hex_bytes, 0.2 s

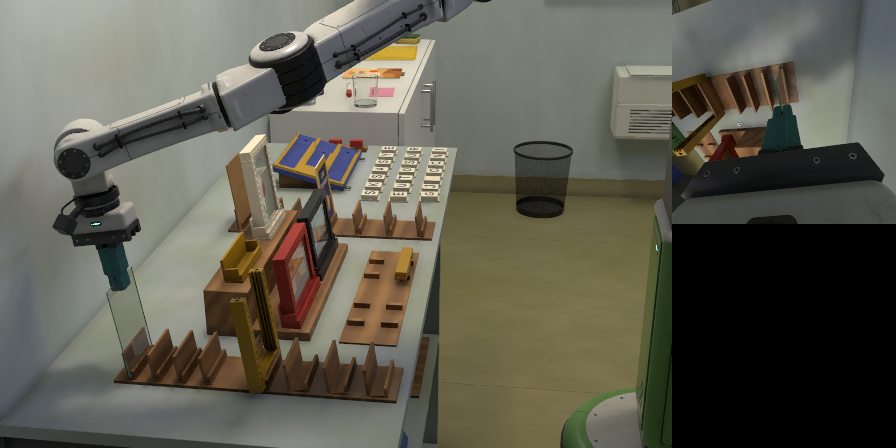R -361 620 1357, 14 99 -3, -97 15 17, 1. Base. Camera 778, -1 37 93, 100 3 0

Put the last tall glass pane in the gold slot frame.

7FE7CC6D4800800800F64800800800
